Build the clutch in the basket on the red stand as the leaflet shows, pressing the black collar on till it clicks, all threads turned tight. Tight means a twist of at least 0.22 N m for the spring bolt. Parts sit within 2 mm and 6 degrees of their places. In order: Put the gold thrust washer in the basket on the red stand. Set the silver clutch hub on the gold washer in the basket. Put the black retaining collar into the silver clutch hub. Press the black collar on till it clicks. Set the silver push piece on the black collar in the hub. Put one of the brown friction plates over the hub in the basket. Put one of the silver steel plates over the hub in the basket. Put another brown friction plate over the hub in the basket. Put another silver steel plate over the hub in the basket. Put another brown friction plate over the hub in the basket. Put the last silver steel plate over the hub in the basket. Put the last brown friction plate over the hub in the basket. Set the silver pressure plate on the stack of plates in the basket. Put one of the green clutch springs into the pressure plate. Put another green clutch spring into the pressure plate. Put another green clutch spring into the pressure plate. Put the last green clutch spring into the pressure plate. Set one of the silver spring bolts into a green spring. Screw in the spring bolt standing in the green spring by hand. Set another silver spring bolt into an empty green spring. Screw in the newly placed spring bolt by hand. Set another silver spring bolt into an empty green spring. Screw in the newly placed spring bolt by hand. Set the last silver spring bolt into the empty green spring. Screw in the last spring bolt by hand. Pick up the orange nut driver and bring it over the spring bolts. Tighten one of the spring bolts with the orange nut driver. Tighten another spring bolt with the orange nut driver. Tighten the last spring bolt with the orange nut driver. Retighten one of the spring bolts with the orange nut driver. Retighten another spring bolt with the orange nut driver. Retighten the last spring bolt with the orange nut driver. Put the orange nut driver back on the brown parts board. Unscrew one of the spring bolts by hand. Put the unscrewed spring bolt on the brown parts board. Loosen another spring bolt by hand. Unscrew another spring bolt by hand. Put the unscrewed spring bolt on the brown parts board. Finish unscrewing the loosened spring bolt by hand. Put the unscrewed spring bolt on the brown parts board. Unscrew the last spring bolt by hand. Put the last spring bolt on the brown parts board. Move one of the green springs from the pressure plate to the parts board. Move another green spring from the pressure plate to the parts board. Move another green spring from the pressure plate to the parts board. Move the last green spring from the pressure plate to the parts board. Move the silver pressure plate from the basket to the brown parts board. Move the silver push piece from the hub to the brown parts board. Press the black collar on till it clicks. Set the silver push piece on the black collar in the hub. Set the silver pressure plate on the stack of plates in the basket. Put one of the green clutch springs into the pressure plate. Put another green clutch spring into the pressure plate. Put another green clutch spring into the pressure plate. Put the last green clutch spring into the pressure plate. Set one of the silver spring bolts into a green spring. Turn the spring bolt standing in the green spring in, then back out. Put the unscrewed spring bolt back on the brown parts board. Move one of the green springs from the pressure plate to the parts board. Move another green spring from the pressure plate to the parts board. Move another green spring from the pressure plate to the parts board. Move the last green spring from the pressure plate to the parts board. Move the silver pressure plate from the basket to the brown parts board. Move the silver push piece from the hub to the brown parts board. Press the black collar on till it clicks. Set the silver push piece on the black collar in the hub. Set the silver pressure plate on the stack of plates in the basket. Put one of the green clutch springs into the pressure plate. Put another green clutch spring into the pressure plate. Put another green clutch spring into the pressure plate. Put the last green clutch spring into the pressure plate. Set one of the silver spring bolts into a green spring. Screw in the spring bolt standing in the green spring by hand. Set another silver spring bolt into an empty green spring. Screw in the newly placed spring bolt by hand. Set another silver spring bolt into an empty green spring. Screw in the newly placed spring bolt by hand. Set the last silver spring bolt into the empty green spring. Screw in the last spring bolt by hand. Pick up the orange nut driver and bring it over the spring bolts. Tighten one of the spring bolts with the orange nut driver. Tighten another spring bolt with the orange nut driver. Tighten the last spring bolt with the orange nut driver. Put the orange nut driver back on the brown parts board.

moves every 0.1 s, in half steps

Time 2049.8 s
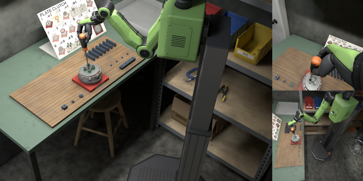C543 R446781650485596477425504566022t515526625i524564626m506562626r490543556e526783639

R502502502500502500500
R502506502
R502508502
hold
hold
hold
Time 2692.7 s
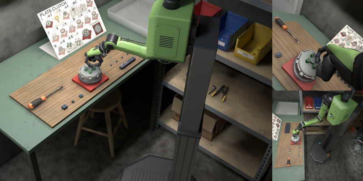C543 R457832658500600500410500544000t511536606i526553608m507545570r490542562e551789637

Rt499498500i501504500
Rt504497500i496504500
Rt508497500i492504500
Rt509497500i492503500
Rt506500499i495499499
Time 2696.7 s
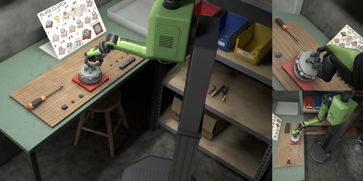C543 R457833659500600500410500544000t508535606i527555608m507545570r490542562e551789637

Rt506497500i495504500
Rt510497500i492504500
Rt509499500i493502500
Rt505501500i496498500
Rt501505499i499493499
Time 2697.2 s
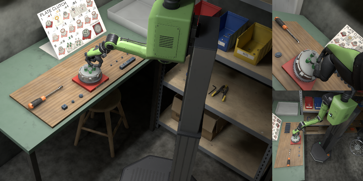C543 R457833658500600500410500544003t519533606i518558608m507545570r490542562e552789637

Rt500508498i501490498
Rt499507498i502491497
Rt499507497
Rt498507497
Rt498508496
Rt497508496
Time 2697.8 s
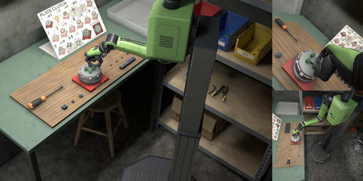C543 R457832658500600500410500544000t517535607i520556609m507545570r490542562e551789637

Ri502492495
Rt498509497i502491496
hold
hold
Rt497501499i501499499
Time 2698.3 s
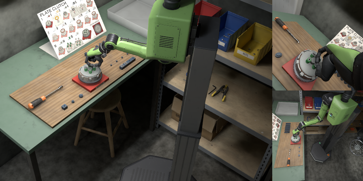C543 R457832658500600500410500544000t513536607i524553609m507545570r490542562e551789637

Rt495499499i503501499
Rt494499499i503503499
Rt498498500
Rt504497500i497504500
Rt509497499i493504500
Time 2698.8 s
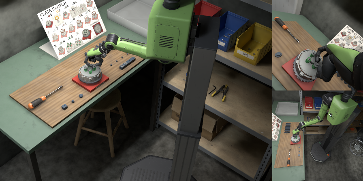C543 R457833658500600500410500544002t511534606i525557608m507545570r490542562e551789637

Rt509497499i491503500
Rt506500500i494500500
Rt502503500i498495499
Rt501507499i501491498
Rt501508497i502491497
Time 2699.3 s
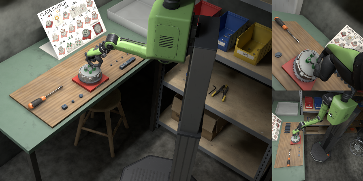C543 R457832658500600500410500544001t518534606i519556608m507545569r490542562e551789637

Rt499507498i501492497
hold
Rt498507497i502492496
Rt498508496
Rt498508496
Rt498509496i502491496
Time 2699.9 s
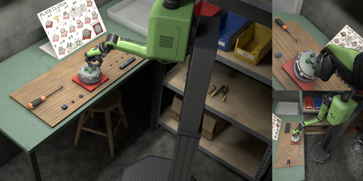C543 R457832658500600500410500544000t516535607i521556609m507545570r490542562e551789637

Rt498509496i501491496
hold
Ri497492496
Rt497500500i502500500
Rt495499500i503503500
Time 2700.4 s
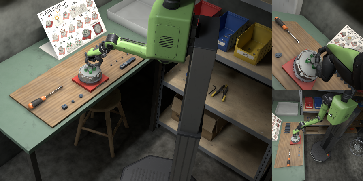C543 R456832658500600500410500544000t512536607i525553609m507545570r490542562e551789637

Rt496498499
Rt501497500i499505500
Rt507497500i495504500
Rt510497500i492503500
Rt508499499
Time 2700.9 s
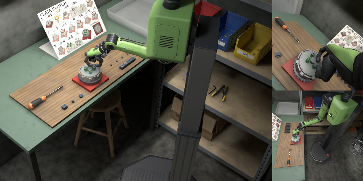C543 R457833658500600500410500544004t515533606i522559609m507545570r490542562e551789637

Rt504502499i497497499
Rt501506499i500492498
Rt500508498i501490497
Rt499507498
Ri501492496
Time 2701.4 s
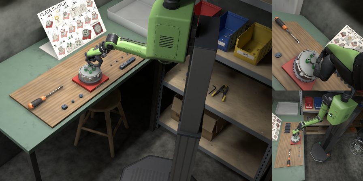C543 R457832658500600500410500544000t518535607i519556609m507545570r490542562e551789637

Rt498507497
Rt498507497i502492496
Rt497508497
Ri502491496
Rt498509497
hold
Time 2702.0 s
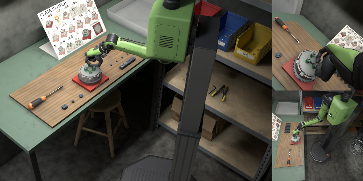C543 R457832658500600500410500544000t514536607i523554609m507545570r490542562e551789637

hold
Rt496501499i502498499
Rt494499499i504501499
Ri504502499
Rt499497500i501504500
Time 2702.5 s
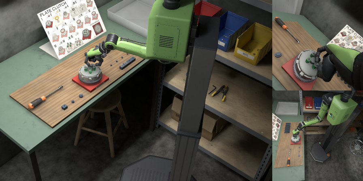C543 R457833659500600500410500544000t508535606i527555608m507545570r490542562e551789637

Rt505497500i496504500
Rt509497500i493504500
Rt509498500i492503500
Rt505501499i495499499
Rt502504498i498494498
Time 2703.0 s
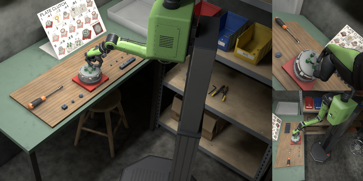C543 R457833658500600500410500544003t518533606i518559608m507545569r490542562e552789637

Rt501508498i501490498
Rt499507498i501491497
hold
Ri502492496
Rt498507497
Rt498508497
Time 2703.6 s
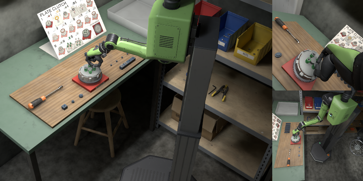C543 R457832658500600500410500544000t517535607i519556609m507545570r490542562e551789637

Ri502492496
Rt498509496i502491496
hold
hold
Rt496502499i501498499
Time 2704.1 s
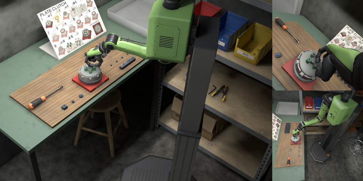C543 R456832658500600500410500544000t514536607i524553609m507545570r490542562e551789637

Rt495500500i503501500
Rt494499500i503503500
Rt498498500
Rt503497500i498504500
Rt508497499i494504499
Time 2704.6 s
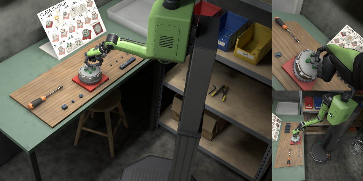C543 R457833658500600500410500544001t509535606i527557609m507545570r490542562e551789637

Rt510497500i492503500
Rt507499500i494500500
Rt503503499i497496499
Rt501507498i500492498
Rt500508497i501491497
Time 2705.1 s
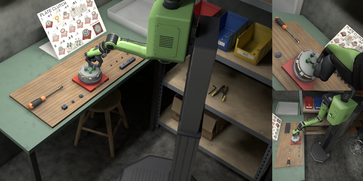C543 R457833658500600500410500544001t519534606i519556608m507545569r490542562e551789637

Rt499507498
Ri502492496
Rt498507497i502492496
Rt498507497
Rt498508496i502491496
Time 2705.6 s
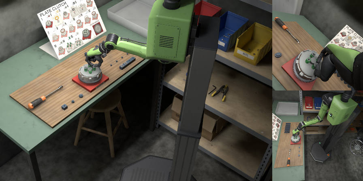C543 R457832658500600500410500544000t517535607i520556609m507545570r490542562e551789637

Rt498508496
Rt498509496
Ri499491496
Rt499509497
Rt496501499i503499499
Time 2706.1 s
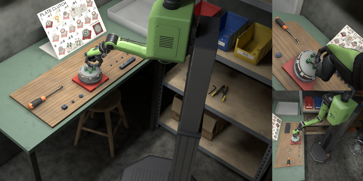C543 R457832658500600500410500544000t513536607i524553609m507545570r490542562e551789637

Rt494499499i503502499
Ri503503499
Rt500497500i500504500
Rt506497500i496505500
Rt509497500i492504500
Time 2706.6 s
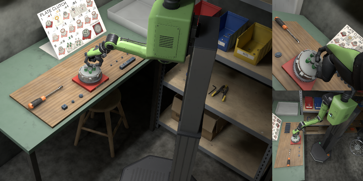C543 R457833658500600500410500544003t512533606i524558608m507545570r490542562e552789637

Rt508499500i492502500
Rt505501499i496498499
Rt502505499i499493499
Rt500508498i501490497
Rt499507498i501491497
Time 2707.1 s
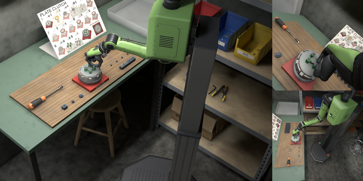C543 R457832658500600500410500544001t518534606i518556608m507545569r490542562e551789637

hold
Rt499507497i502492496
Rt498507497
Rt498508497i503492496
Rt498508497i502492496
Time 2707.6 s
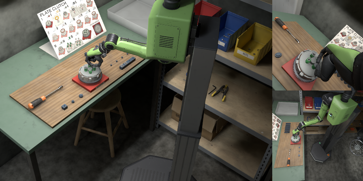C543 R456832658500600500410500544000t515535606i521555609m507545570r490542562e551789637

Rt499508497i501492496
Rt499508497i500492496
Rt499509497
Rt497501500i502498500
Rt495499499i502502500
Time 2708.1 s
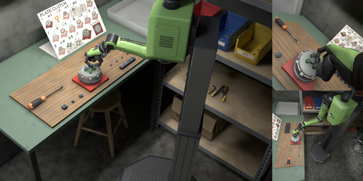C543 R457832658500600500410500544000t511537607i526553608m507545570r490542562e551789637

Rt496498499
Rt499497500i501504500
Rt504497500i497504500
Rt508497500i493504500
Rt509498500i492503500
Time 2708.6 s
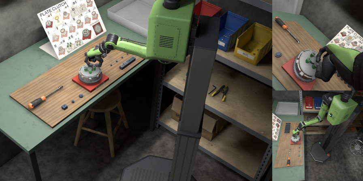C543 R457833658500600500410500544004t514533606i522559609m507545570r490542562e552789637

Rt506500500i495500500
Rt503504499i498495499
Rt501507498i501491498
Rt500508498i501491497
Rt499507498i502492497
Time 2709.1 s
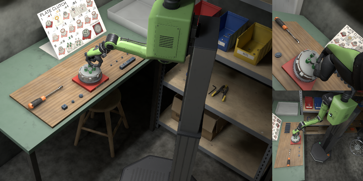C543 R457832658500600500410500544001t518535606i518556609m507545569r490542562e551789637

hold
Rt498507497i502492496
hold
Rt497508496i501491495
hold
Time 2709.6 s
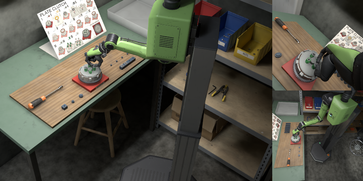C543 R456832658500600500410500544000t516535607i521556609m507545570r490542562e551789637

Rt498509497i501491496
hold
Rt499509496i500491496
Rt495500499i503499499
Rt494499499i504502499
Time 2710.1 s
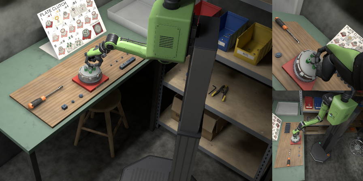C543 R457832658500600500410500544000t511536607i526553609m507545570r490542562e551789637

Rt496498499
Rt502497500i499505500
Rt507497500i495504500
Rt509497500i491504500
Rt507499500i493501500
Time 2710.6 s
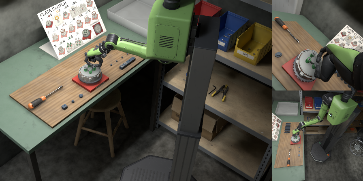C543 R457833658500600500410500544005t516532606i520559609m507545570r490542562e551789637

Rt504502499i497497499
Rt501506498i500492498
Rt500508497i501490497
Rt499507498
hold
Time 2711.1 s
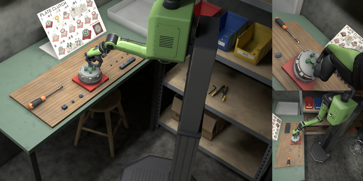C543 R456832658500600500410500544001t518534606i518556609m507545569r490542562e551789637

Rt499507497i502492496
Rt498508497
Ri503492496
Rt498509497i502491496
Rt498509497
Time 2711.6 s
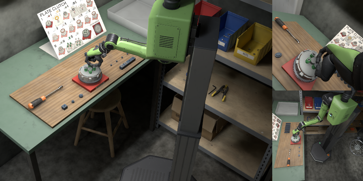C543 R456832658500600500410500544000t514536607i523554609m507545570r490542562e551789637

hold
Ri499492496
Rt497501499i503499499
Rt495499499i503502499
Ri503503500
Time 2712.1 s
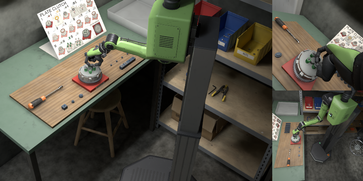C543 R457833658500600500410500544000t509536606i526554608m507545570r490542562e551789637

Rt499497500i500504501
Rt505497500i496504500
Rt509497500i493504500
Rt509498500i492503500
Rt505500499i495499499
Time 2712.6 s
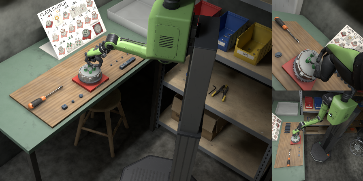C543 R457833658500600500410500544005t518532606i519560609m507545570r490542562e551789637

Rt502504498i498494498
Rt500508498i501490497
Rt499507498i502491497
Rt499507498
hold
